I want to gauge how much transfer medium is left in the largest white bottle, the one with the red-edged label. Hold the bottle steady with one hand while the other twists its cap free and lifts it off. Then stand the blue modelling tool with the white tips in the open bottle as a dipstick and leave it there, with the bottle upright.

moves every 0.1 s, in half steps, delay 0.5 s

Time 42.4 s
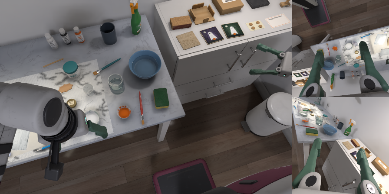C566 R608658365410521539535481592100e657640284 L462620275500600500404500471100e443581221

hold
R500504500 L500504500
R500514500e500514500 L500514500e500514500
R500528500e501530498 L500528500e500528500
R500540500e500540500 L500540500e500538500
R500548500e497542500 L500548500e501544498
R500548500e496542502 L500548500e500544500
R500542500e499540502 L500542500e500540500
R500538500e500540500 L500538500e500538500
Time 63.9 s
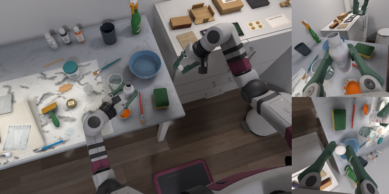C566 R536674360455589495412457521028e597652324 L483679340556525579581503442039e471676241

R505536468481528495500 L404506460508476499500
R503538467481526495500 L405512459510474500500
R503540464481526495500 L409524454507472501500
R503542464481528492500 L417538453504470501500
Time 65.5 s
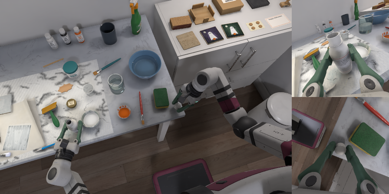C566 R537710332461590480454500589028e596678298 L423700310505517598600500495039e467672221

hold
R500500500500500500516 L500502500500500500529
hold
hold
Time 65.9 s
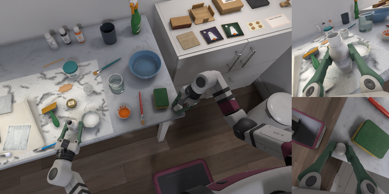C566 R537714331461590480454500589028e596678297 L423701310505518598600501495039e467673221

hold
hold
hold
hold
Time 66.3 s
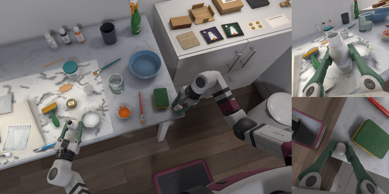C566 R537714331461590480454500589028e596678297 L423701310505518598600501495039e467673222

hold
hold
hold
hold
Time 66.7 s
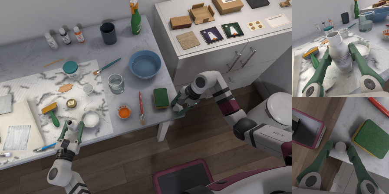C566 R537714332461590480454500589044e596678297 L423702310505518598600501495054e467673222

hold
R504486501 L500492490
R506472502 L500486477
R506458505499502504500 L498480460
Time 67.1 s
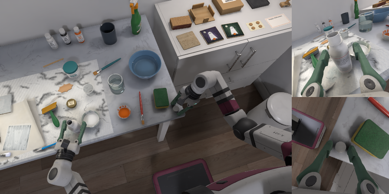C566 R537714332461590480454500589044e596678297 L423701310505518598600501495068e467673222

R507450508498502509500 L495474445498498499500
R504454511494502518500 L489478443494494495500
R502460514490502525500 L482488448489490491500
R504464518488504531500 L476498456483486489500
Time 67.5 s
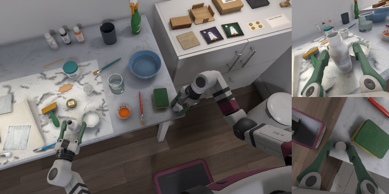C566 R538712332461590480454500589044e597678298 L423700309505518598600501495068e466672218

R505468519490506533500 L470506464478484485460
R505476517493506525500 L467510474475484483460
R503482512495506516500 L465510480476482481460
L467508487478482480500
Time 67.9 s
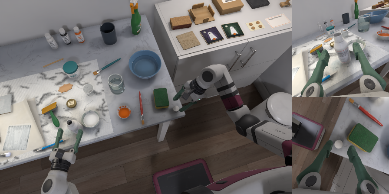C566 R539702334451585478456498590044e601676303 L421696297502522598600498499068e465666205

R502498501499500502500 L471504492476484479500
R500500500 L472502496476482479462
L474500497479480478500
L479498501479480478500
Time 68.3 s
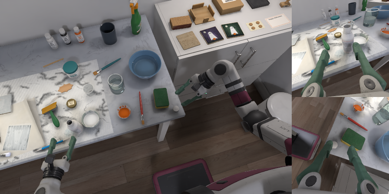C566 R540695338435572475460495592044e608676305 L415697290494538592598487512068e461659201

L483500502479480478500
L485500503482478478500
L486502504482476478500
L490502503482476478500
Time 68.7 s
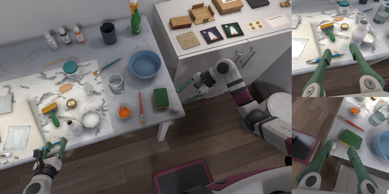C566 R540695338433570475461496592044e608676305 L408698288489555583593475529043e456653203

L492502501483476479500
L492502501484474482500
L492502501482474484500
L494502501482474484500
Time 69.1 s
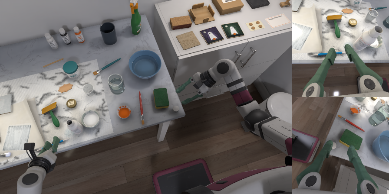C566 R540695338433570475461496592044e608676305 L404698289487567573583467545026e453649207

L496504499484472485500
L497502498484470485500
L497502498484470488500
L497502498484470488500
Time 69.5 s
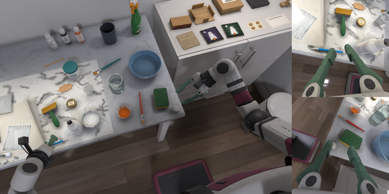C566 R540695338433570475461496592044e608676305 L402699289485579559565463566026e449646214

L498500499485468490500
L497498500485468493500
L500498500486468492500
L502500501486468492500
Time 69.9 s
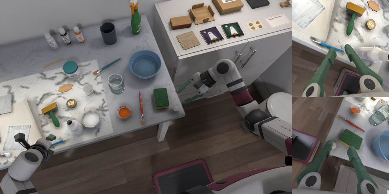C566 R540695338433570475461496592044e608676305 L401700289483587545544466583026e448644219

L502498501485468493500
L502498501485468496500
L505498504485468496500
L506498505485468496500
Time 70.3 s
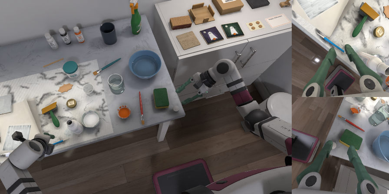C566 R540695338433570475461496592044e608676305 L400700289480593531520473594026e447644225

L508498506487468497500
L509498505487470497500
L509500505487472497500
L508502503488478499500
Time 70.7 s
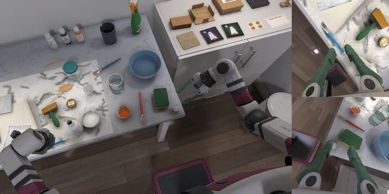C566 R540695338433570475461496592044e608676305 L401700289479597515495483598026e447644233

L508502503491486498500
L506500502494492498500
L503500500497496500500
hold
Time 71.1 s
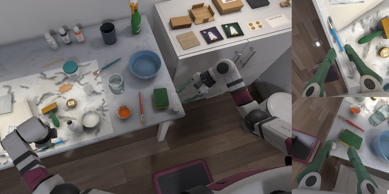C566 R540695338433570475461496592044e608676305 L402699290479598502474493596026e448644240

L500500500500500500500
hold
hold
L500510500500500500492
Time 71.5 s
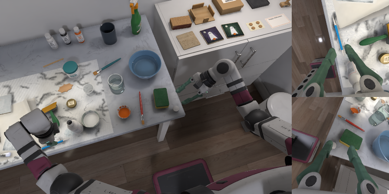C566 R540695338433570475461496592044e608676305 L404700291481598492461500592026e449644246

L500522500
L498536499
L498546499
L497546500
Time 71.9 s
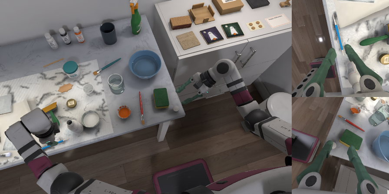C566 R540695338433570475461496592044e608676305 L404700291481598492461500592026e449644246

L497538500
L500528500
L501520498
L500514500
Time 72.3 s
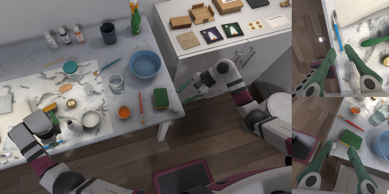C566 R540695338433570475461496592044e608676305 L403705291481598492461500592026e450646247

L500510500
hold
hold
L500506500500500500491
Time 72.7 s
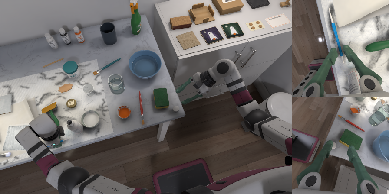C566 R540695338433570475461496592044e608676305 L403714291481598492461500592018e452648250

L500506500500500500491
L500506500500500500491
hold
L499506502500500500493
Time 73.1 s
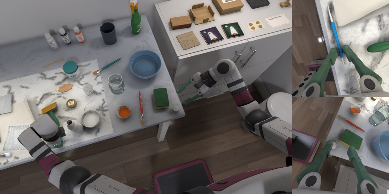C566 R540695338433570475461495592044e608676305 L403715291481598492461500592018e452649251

hold
hold
hold
hold
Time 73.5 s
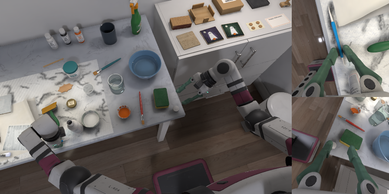C566 R540695338433570475461495592044e608676305 L403715290481598492461500592009e452649251

hold
L499498502
L499490502
L497480500
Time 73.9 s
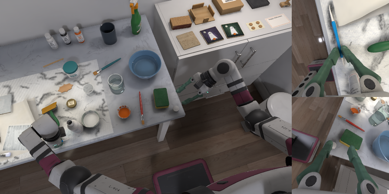C566 R540695338433570475461495592044e608676305 L403715290481598492461500592007e452649251

L500472497
L501474498
L500484500
L499492502
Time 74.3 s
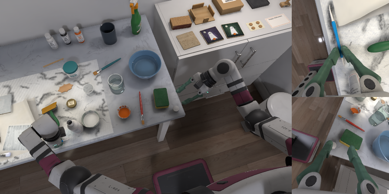C566 R540695338433570475461496592044e608676305 L403715291481598492461500592007e452649250

hold
hold
L503500500
hold
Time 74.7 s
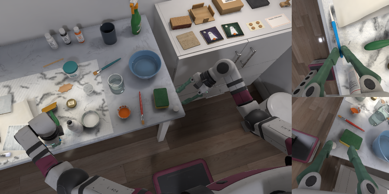C566 R540695338433570475461496592044e608676305 L403710291481598492461500592007e451648249

hold
L501488496504498495500
L503474490509496492500
L504456485516494487500
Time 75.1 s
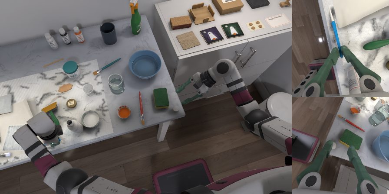C566 R540695338433570475461496592044e608676305 L403709291481598492461500592007e451647249

L508446483522492482500
L511442486523490480500
L515444491526488480500
L517446498526488480500
